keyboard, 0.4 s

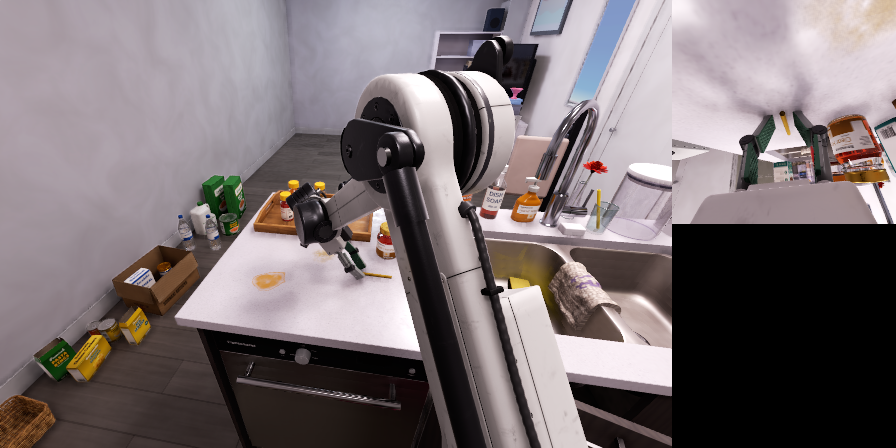R 67 541 621, 58 81 -11, 19 0 98, 30. Base. Head -12 32. Camera 556, 0 53 85, 100 0 0

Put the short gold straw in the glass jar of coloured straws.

> x22
